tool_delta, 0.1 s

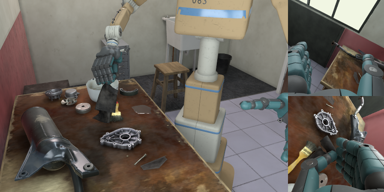R -181 478 1108, -9 71 -70, -56 -62 -56, 0, tips 0 -10 177, 43 11 182, 14 11 182, -14 11 182, -43 11 182. L 392 433 637, -80 13 -59, -58 -41 70, 156, tips 0 97 180, 43 -93 183, 14 -93 183, -14 -93 183, -43 -93 183. Camera 700, 0 46 89, 100 0 0

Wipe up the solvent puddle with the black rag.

R533461488501510500500t500512495i500494498m500494498r500494498l500494498 L500500500500500500500
